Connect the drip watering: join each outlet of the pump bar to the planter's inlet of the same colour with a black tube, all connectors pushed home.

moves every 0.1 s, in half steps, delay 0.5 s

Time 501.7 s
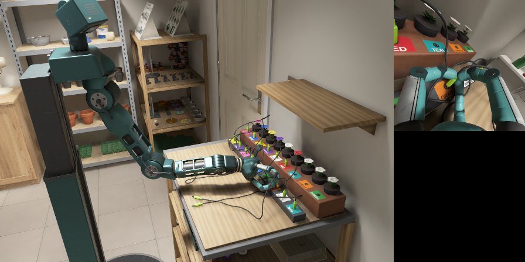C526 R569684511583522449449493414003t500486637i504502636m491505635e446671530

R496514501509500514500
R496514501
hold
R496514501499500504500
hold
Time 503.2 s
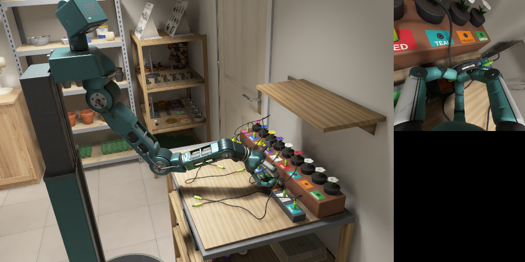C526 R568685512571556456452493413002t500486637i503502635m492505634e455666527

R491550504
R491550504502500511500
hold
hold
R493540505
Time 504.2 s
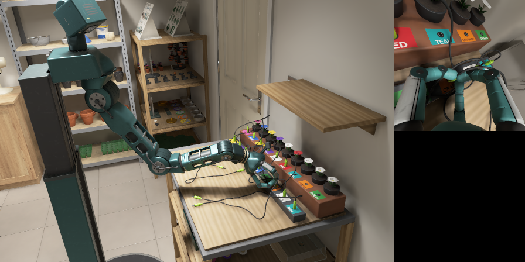C526 R568686512571555456451493413001t500487637i503502635m492505634e455666527

R500484500t500520484m520488480
Ri479488477
Rt500515489i481489480m519489483
Rt500513491i483490484m516491486
Rt500511492i486492486m514492488
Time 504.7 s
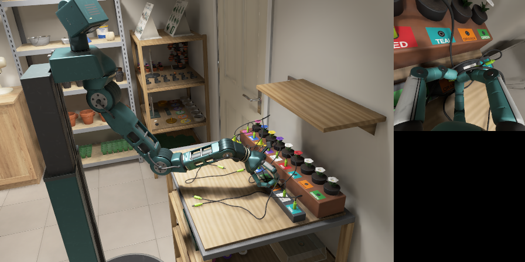C526 R568686512569558457452492413000t500487637i502501635m492505635e455666527

Rt500509494i488493489m511494491
Rt500507495i491495492m508495493
Rt500508495
Ri490494491m509495492
Ri491495492m509495493
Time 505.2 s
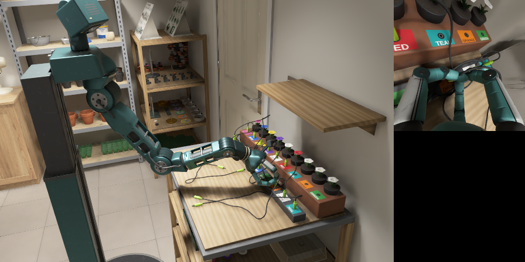C526 R568685512569558457452492413000t500490636i501500636m492504636e456665527

Rt500502497i500500496m503498496
Rt500493499i512507499m495503499
Rt500489500i517510499m491505500
Rt500490501i519511500
Rt500494500i517510501
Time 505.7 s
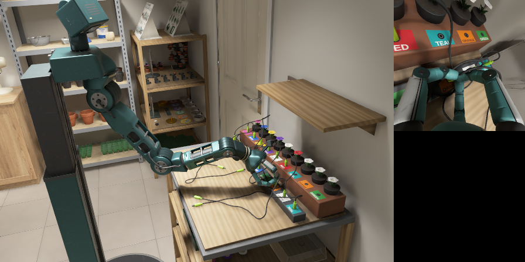C526 R568685512569558456452492413000t500489637i501501637m491505637e456665527

Rt500498500i511507501
hold
Rt500501500i501500501
R498504502i496498500
R493502505i495497500
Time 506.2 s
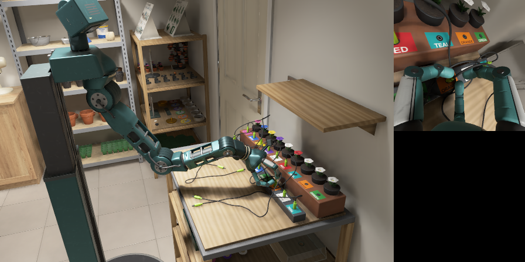C526 R568684512569557456452492413023t500479637i516509635m483510636e456665527

R488500508
R483496513
R473490521
R465484530i499499500
R464476536
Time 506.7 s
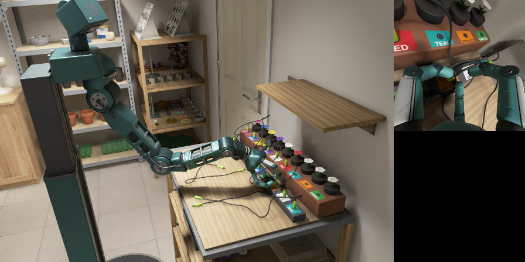C526 R568684512569558456452492413028t500479637i522513636m482510637e456665527

R467474532
R477480524
R487490514
R495496505
hold
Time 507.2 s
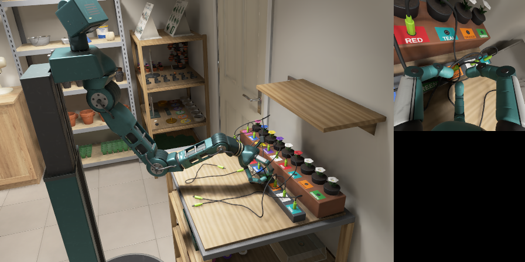C526 R562682517569558457452492413026t500479637i519511636m482510637e451669529

hold
hold
hold
hold
hold
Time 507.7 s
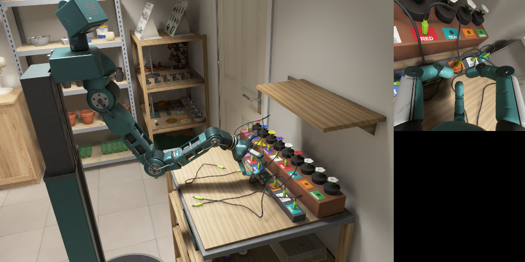C526 R556678522569558456452492413026t500479637i518511636m482510637e448670532

hold
R485496495508502502500
R465494491518504504500
R436494483527504508500
R411494478534504513500
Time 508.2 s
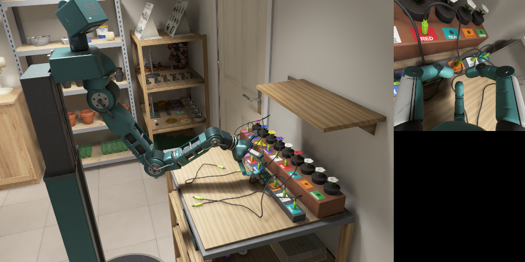C526 R556678522569558456452492413026t500479637i518511636m482510637e448670532

R395496475533502517500
R389502475529502520500
R386508477522500523500
R386512477516498524500
R386518477511498527500
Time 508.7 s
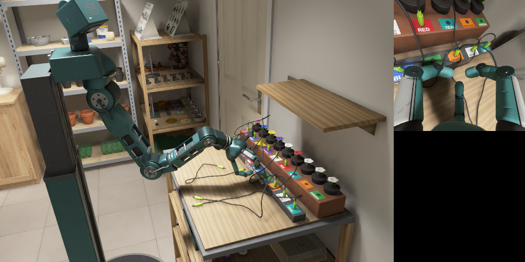C526 R546677520566567465450503414026t500479637i518511636m482510637e444672530

R390524478507498528500
R398530481507498528500
R407534483507498528500
R429530488503498523500
R455520493503500517500
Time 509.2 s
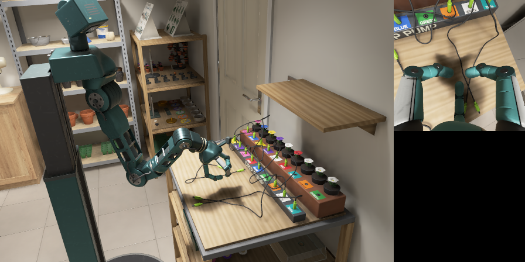C526 R516679514551584481448512415026t500479637i518511636m482510637e431677525

R478512496
hold
hold
hold
R507508495
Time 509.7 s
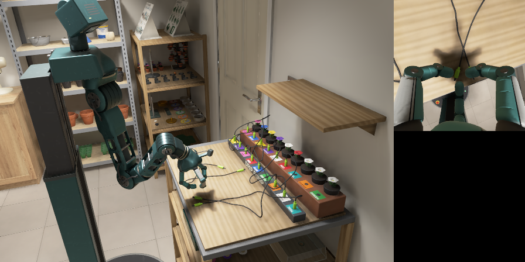C526 R491687510532594486448505415026t500479637i518511636m482510637e422679524

R514518491
R524530484
R527538479
R522540482
R514534491
R507524504
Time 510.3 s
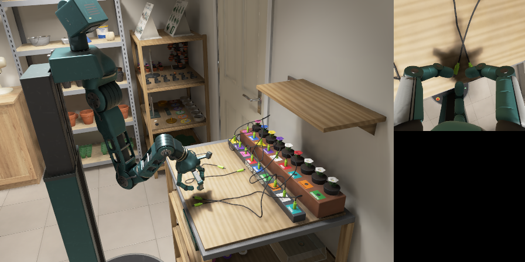C526 R490688509530594487448504415026t500479637i518511636m482510637e421679525

R505516513
R508508522
R511502527
R511498529
R509494528
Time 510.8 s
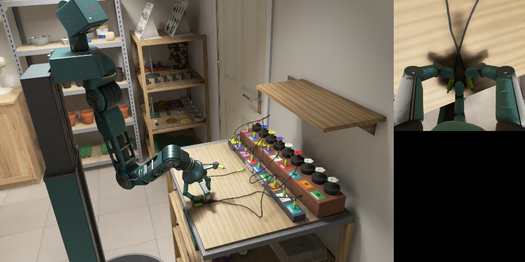C526 R496698505530595487448504415026t500479637i518511636m482510637e421679524

R500482518
R492472509
R489472502
R492478500
hold
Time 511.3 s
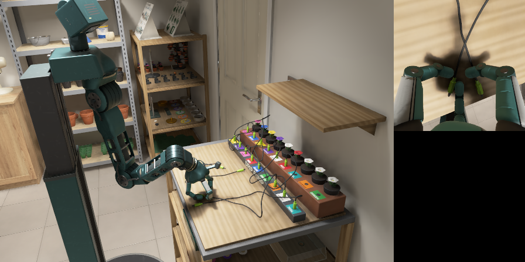C526 R498700511530595486448504415025t500479637i518511636m482510636e420679526

R498496500
hold
R500500500
R500502500500498502500
R504510501504496511500
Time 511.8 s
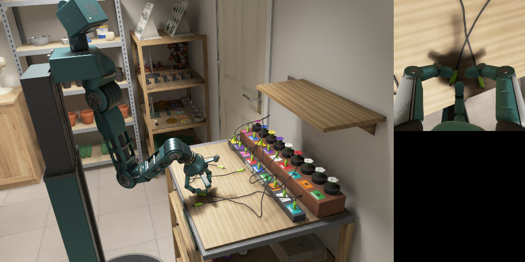C526 R497694513530594486448504415025t500479637i518511636m482510636e421679526

R506520501508494522500
R506528499512490531500
R506530499515488536500
R504524499512492529500
R500520498507498518500
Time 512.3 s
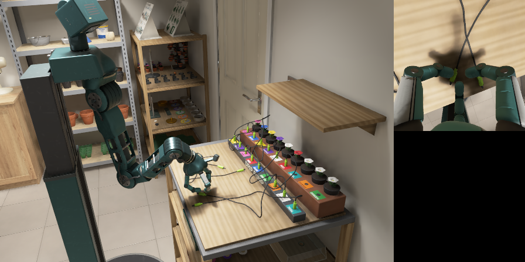C526 R496693513529595487448504415025t500479637i518511636m482510636e421679526

R498514500504500509500
R500510500501500504500
R500506500
Rm499501500
hold
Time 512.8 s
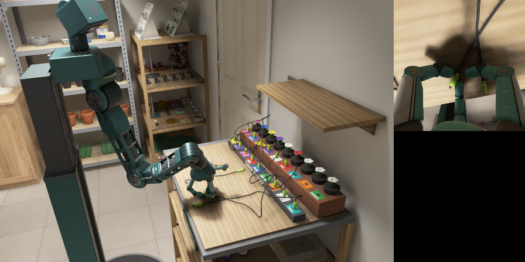C526 R497700513504600498454500411025t500479637i518511636m482510636e434676521

Rm499501501
Rt500502501i498499501m501499501
Rt500504501i496498501m503498501
Rm504498500
Rt500504500i495497500m504497500
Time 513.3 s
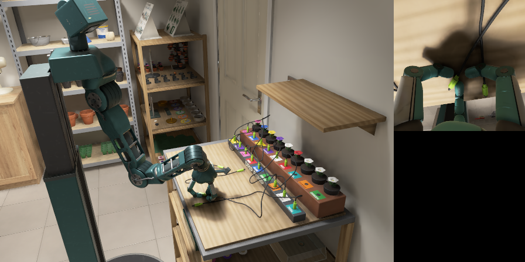C526 R497702513500600500455500411025t500479636i518511636m482510636e435675520

Rt500504500i495497500m504497500
Rt500504500m504498500
Rt500504500i496497500m504498500
Rt500498500i496497500m500500499
Ri496497500m499500500
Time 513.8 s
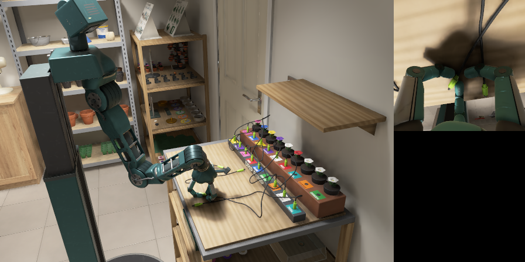C526 R497702513500600500455500411021t500482637i516509637m484509637e435675520

Ri496497500
Ri496498500
Ri496498500
Ri496498500
Ri496498500
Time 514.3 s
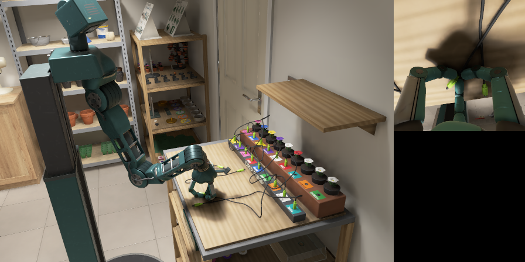C526 R497702513500600500455500411012t500485636i511506637m487508637e435675520

Ri496498500
Ri496498500
Ri496498500
Rt500501500i499500500m501500500
Rt500504499i497498497m504498498
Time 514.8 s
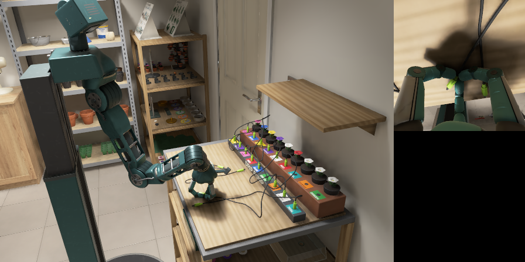C526 R497702513500600499454500411010t500483636i507504636m486508636e435675520

Rt500506497i494496494m507496495
Rt500507496i492495493m508495494
hold
Rm506497497
hold
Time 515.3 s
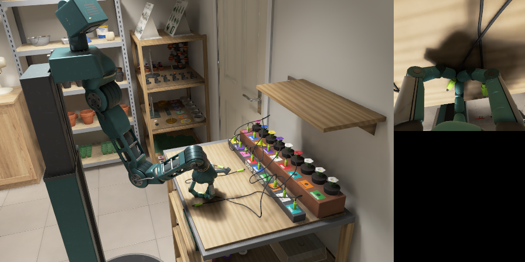C526 R497702513500600500454500411008t500483636i504502636m486508636e435675520

hold
R498500500t500506497
R498496500500500498500
R500484500498500491500t500505498i493496496m504498498
R502472500493500484500i494497496m503498498
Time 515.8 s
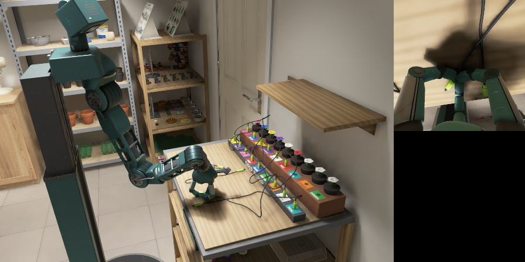C526 R497702513500600500455500411003t500485635i503502635m491505634e435675520

R508458500491498474500
R521448498489496465500i494496496
R546442495491492462500
R569440490495488462500
R587440485497486463500
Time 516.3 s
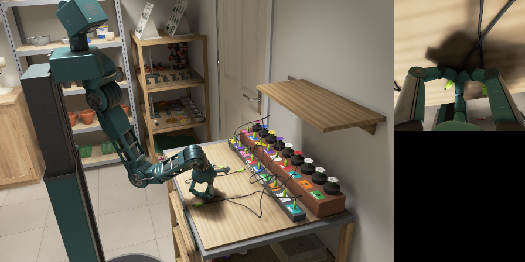C526 R497701513502600499454500411003t500485636i503502635m491505634e435675520

R597442483498484461500
R601446484496482460500
R601450484494482460500t500506497i493496495m504498498
R603452484492484460500i492495494m505497497
R606456483492486458500t500507496i491495493m506497496
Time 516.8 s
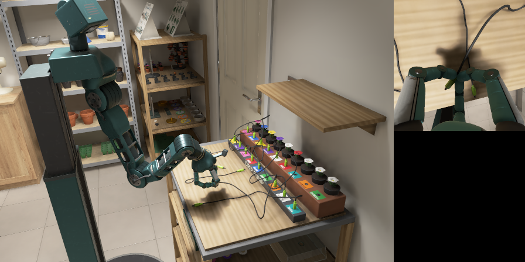C526 R505688512530595493459506409003t500485636i503502636m491505635e435675520

R608460483492488458500
R608462481490490457500t500507496m506496496
R609466483490494457500
R613474486490498457500
R615482489486504458500i490494492
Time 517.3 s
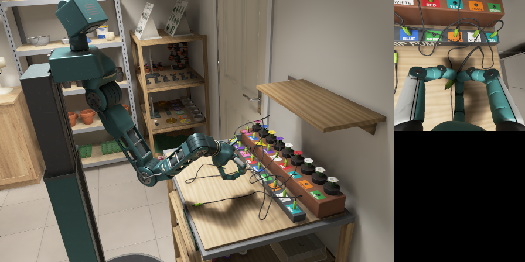C526 R536671508565576497480513403003t500485636i503502636m491505635e446669514

R615490489483510462500
R606502491482516468500
R593512492483520474500
R564518497483518484500
R537516499487514493500
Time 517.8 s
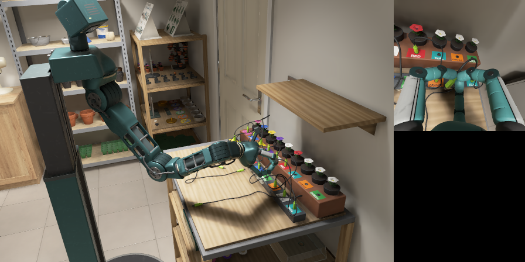C526 R567661503590544498492511401002t500486636i503502636m491505635e457661511

R514510501493508496500
Ri492495493m505497496
Rt500506497i493496495m504498497
hold
hold
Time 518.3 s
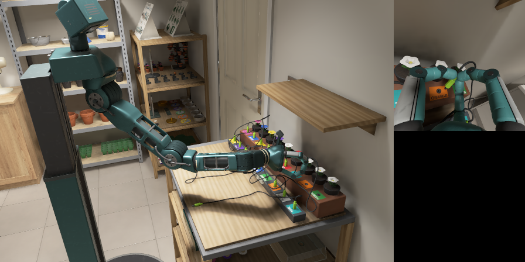C526 R593660500596518480480498402002t500486636i503502637m491505635e471650513

R502500500
R502498500e502512500
Re500524500
Re500532500
Re500532500
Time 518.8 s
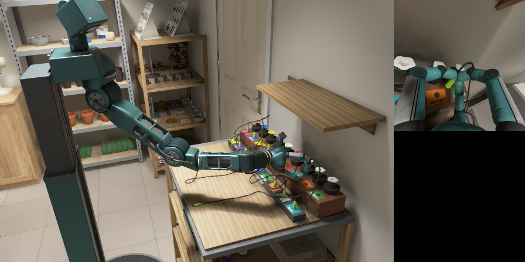C526 R595661500596515476477495403002t500486637i503502637m491505635e472648514

Re502534498
Re502534498
Re502530498
R500500500e502524498
Re502518498
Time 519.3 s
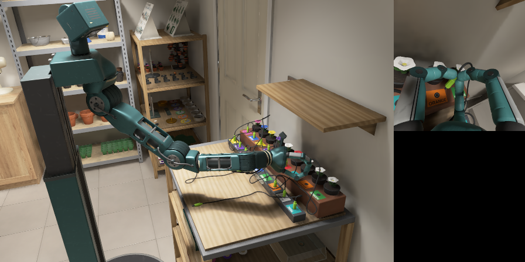C526 R595661500596516476477495403002t500486637i503502637m491505635e472653514

hold
hold
hold
hold
R498508500
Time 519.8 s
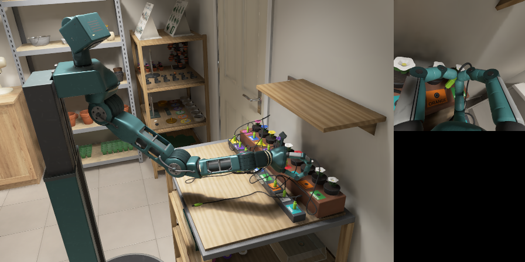C526 R595661500596516476477495403002t500486637i503502637m491505635e473661514

R498514500
R500522498
R500524498
R498522498502500500500
R498516500
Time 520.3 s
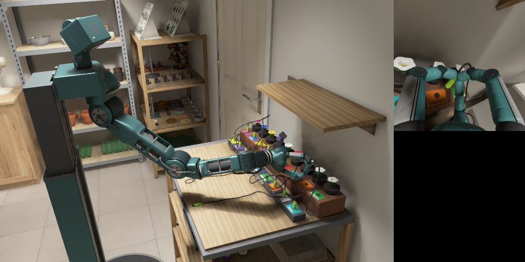C526 R595661500596515476477495403002t500486637i503502637m491505635e473662514

R498508500
hold
R500500500
hold
hold
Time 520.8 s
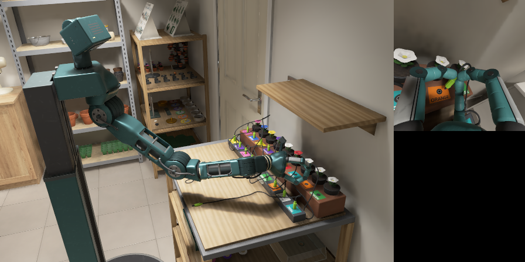C526 R595667499596516476477496403002t500486637i503502637m491505635e472663514

R501506504496500497500
R502514509495500497500
R504522509495500497500
R507522507495500497500
R507520504
R504518499i492495494m505497497
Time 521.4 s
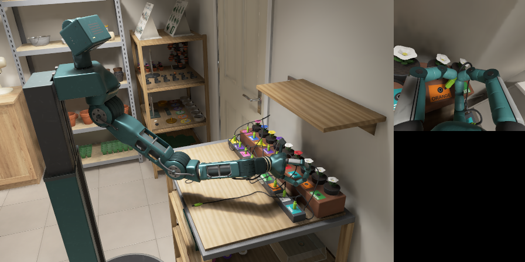C526 R595668499596516476476496403002t500486637i503502637m491505635e472663513

R503516496t500507496i491495493m506497496
R500514498i490494492m506496495
Rt500508495m507496495
hold
hold
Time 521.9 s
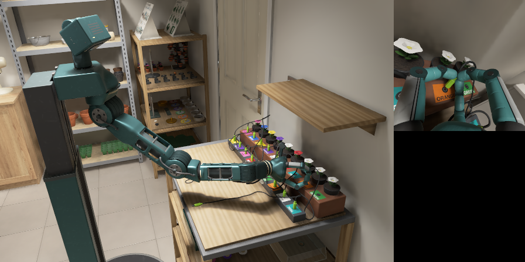C526 R597672501596512476476493403002t500486637i503502637m491505635e473662514

R498508502501498506500
R497508504503498513500
R495506503506498522500
R495506503508498532500
R496506501510500539500
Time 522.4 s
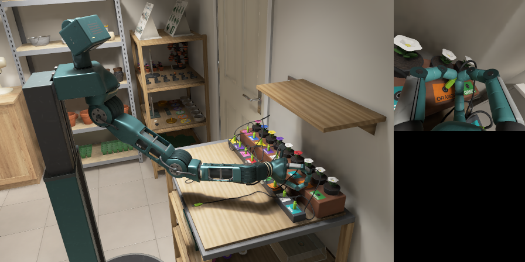C526 R597673500596512475476493403002t500486637i503502637m491505635e474661514

R498506500510502539500
R498508500509502536500
R498508500507500534500
R498512500505500524500
R498514500503500513500
